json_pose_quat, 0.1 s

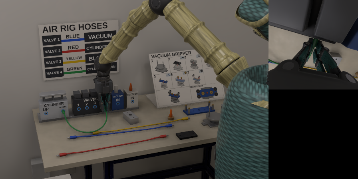R 749 -566 912, -2 1 -100, -86 -51 1, 12. Camera 244 1122 1745, 19 -90 -39, -98 -21 0
{"arm": {"position": [0.749, -0.566, 0.912], "rotation": [0.000, 0.868, -0.497, -0.010], "gripper": 0.012}}

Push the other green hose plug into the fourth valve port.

{"arm": {"position": [0.751, -0.569, 0.912], "rotation": [0.001, 0.867, -0.497, -0.005], "gripper": 0.000}}
